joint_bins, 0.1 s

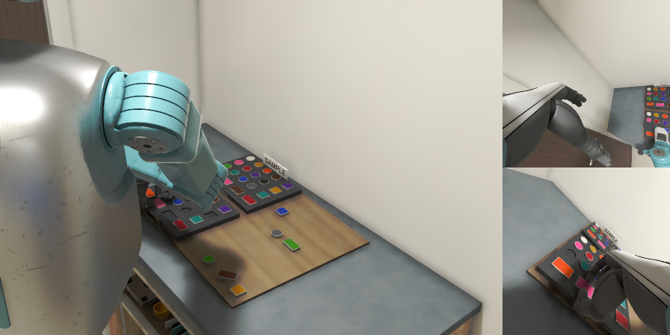R joints 41 9 -67 75 2 -98 105, 476 -117 21, 0 -4 -100, 65 -76 3, 9, tips 18 30 107, 18 63 109, 7 45 63. L joints 117 1 -59 70 66 -113 60, 473 -8 598, 0 0 -100, -100 0 0, 96, tips 15 12 123, 21 -106 124, 4 -106 125. Torso joints 437. Base. Camera -668 -440 830, 86 7 -51, 10 -99 3

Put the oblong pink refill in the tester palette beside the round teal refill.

128 128 128 129 127 127 128 29 128 127 128 128 128 128 128 128 128 128 128 128 128 128 128 128 255 128 128 128 128 128 128 128 128 128 128 128 128 128
